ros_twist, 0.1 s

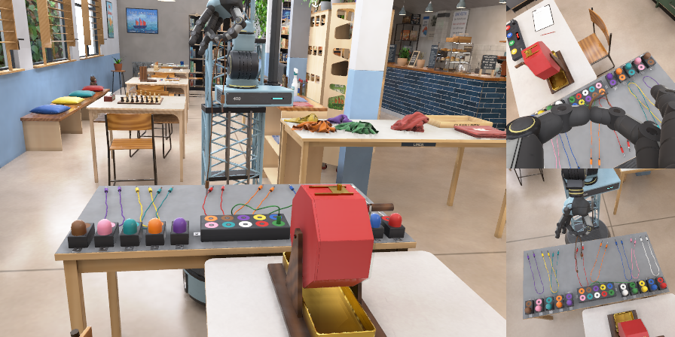R 663 -243 617, 54 -19 -82, -61 -77 -22, 0, tips 0 -12 158, 30 94 177, 0 7 161, -30 95 176. Base. Camera 1984 -549 614, -91 29 -31, 30 95 4

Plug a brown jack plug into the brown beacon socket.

twist: {linear: {x: 0.000, y: 0.000, z: 0.000}, angular: {x: 0.00, y: 0.00, z: 0.00}}
gripper: {position: 0.000}
thumb: {thumb_x: 0.000, thumb_y: 0.000, thumb_z: 0.000}
index: {index_x: 0.000, index_y: 0.000, index_z: 0.000}
middle: {middle_x: 0.000, middle_y: 0.000, middle_z: 0.000}
ring: {ring_x: 0.000, ring_y: 0.000, ring_z: 0.000}
cmd_vel: {linear: {x: 0.000, y: 0.000}, angular: {z: 0.00}}
